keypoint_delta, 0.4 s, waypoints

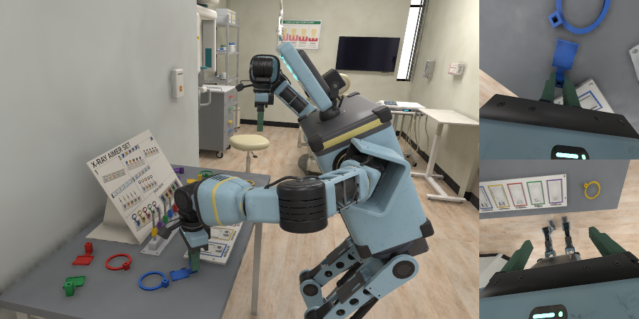R 85 280 1192, 0 100 0, 7 0 100, 110. L -112 579 752, 0 100 1, -44 -1 90, 15. Base. Camera 605, 1 33 94, 100 -3 0

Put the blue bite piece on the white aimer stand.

L516474525511501486491500511
